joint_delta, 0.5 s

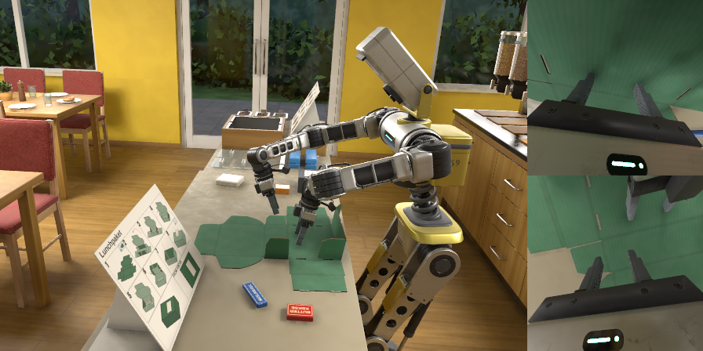R joints 70 24 -78 69 90 -97 46, 462 -117 79, -34 11 -93, 4 99 10, 45. L joints 78 9 -111 99 59 -72 99, 382 -21 17, 24 -1 -97, 3 100 0, 70. Torso joints 416. Base. Camera 540 1403 762, -2 -94 -34, -100 1 3

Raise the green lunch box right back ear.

R503343467194518401379500 L492497494490494508499500 B500500500
